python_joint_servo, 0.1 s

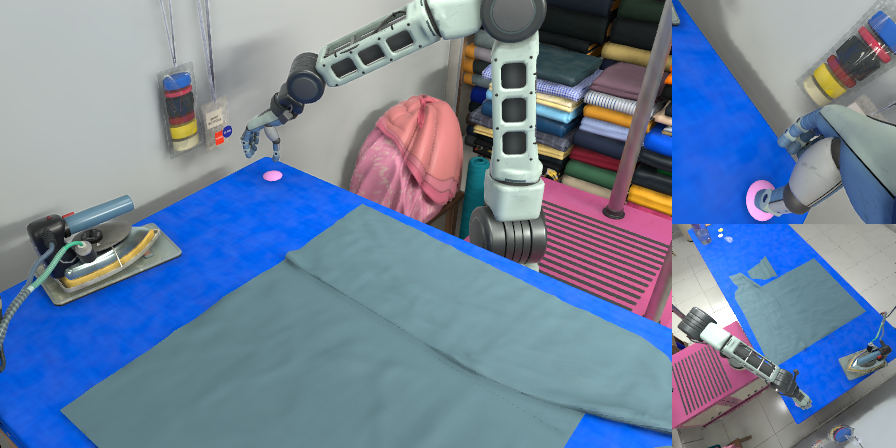R joints 133 5 68 117 -16 24 18, 480 -572 70, 2 0 -100, 33 -94 1, 48, tips 13 9 104, 18 70 105, 3 70 105, -10 70 102, -24 72 91. Camera 1342 361 742, -63 -53 -56, -64 77 0
arm.servo_j([2.313, 0.090, 1.192, 2.048, -0.285, 0.420, 0.314])
arm.gripper.move(0.048)
arm.move_thumb(0.013, 0.009, 0.104)
arm.move_index(0.018, 0.070, 0.105)
arm.move_middle(0.003, 0.070, 0.105)
arm.move_ring(-0.010, 0.070, 0.102)
arm.move_little(-0.024, 0.072, 0.091)

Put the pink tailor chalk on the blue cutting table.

arm.servo_j([2.383, 0.087, 1.214, 2.081, -0.230, 0.388, 0.200])
arm.move_index(0.017, 0.070, 0.105)
arm.move_middle(0.004, 0.071, 0.105)
